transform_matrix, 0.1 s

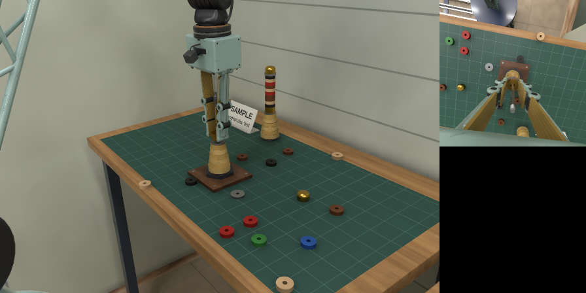R 314 -614 941, 0 0 -100, 100 4 0, 31. Camera -501 -74 1343, 75 -50 -42, -57 -82 -4
matrix: -0.044 0.999 -0.002 0.314 0.999 0.044 0.004 -0.614 0.004 -0.002 -1.000 0.941; gripper: 0.031

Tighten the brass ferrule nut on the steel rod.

matrix: 0.113 0.994 -0.002 0.315 0.994 -0.113 0.004 -0.614 0.004 -0.002 -1.000 0.941; gripper: 0.020
